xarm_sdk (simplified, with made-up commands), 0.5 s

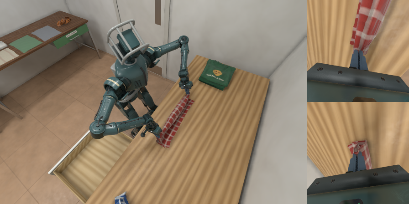R 438 -271 907, 37 0 -93, -93 1 -37, 2. L 447 226 906, 38 -1 -93, -93 1 -38, 2. Base. Camera 646 -590 1902, -34 46 -82, 84 55 -4
right.set_servo_cartesian([438.2, -270.6, 907.2, -158.1, 0.3, -90.4])
right.set_gripper_position(19)
left.set_servo_cartesian([446.6, 225.8, 906.0, -158.0, -0.3, -90.5])
left.set_gripper_position(15)
base.move(0.0, 0.0, 0.0)

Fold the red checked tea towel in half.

right.set_servo_cartesian([406.7, -272.3, 876.8, -151.6, 0.3, -90.3])
right.set_gripper_position(11)
left.set_servo_cartesian([414.3, 225.6, 873.8, -151.4, -0.3, -90.4])
base.move(-0.1, 0.2, 0.0)
